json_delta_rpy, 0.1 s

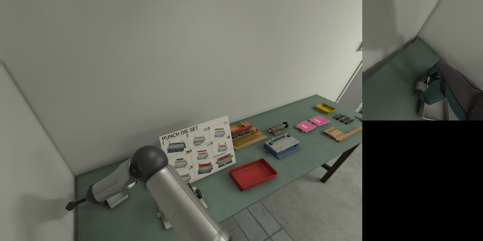R 503 492 20, 0 0 -100, 90 44 0, 8, tips 13 30 124, 17 62 125, 6 44 71, -9 40 63, -21 39 57. Base. Camera 29 148 846, 79 -8 -61, -10 -100 0

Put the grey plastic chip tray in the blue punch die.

{"arm": {"position": {"x": 0.1, "y": 0.1, "z": 10.0}, "grip": 0.00, "thumb": {"thumb_x": 1.5, "thumb_y": 0.1, "thumb_z": 0.4}, "middle": {"middle_x": 0.0, "middle_y": 0.0, "middle_z": -1.4}}}
